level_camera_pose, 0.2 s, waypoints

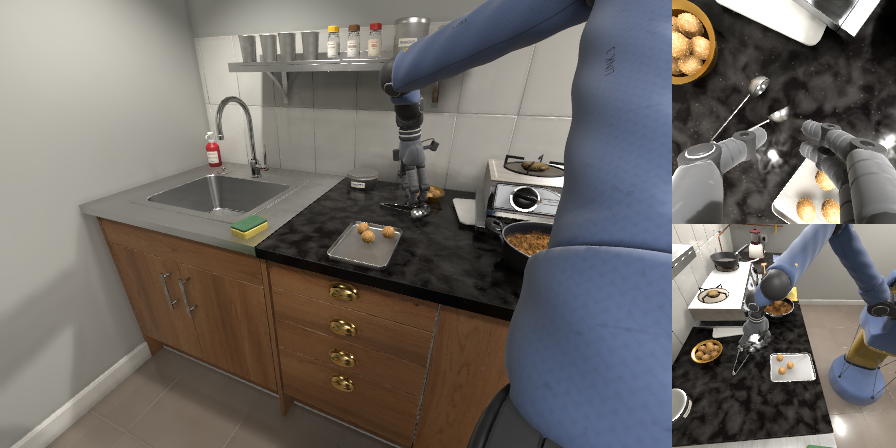R 231 324 859, 15 99 6, 15 4 -99, 44, tips 0 -34 177, 15 33 178, -15 33 178. Base. Head -43 26. Camera 423, 0 44 90, 100 0 0
R558581465515599506515504401044t500500500i500500500m500500500 B500500500 E500500

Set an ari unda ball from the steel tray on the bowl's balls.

R551581458513599500499500400045t500500499 B500500501 E501501
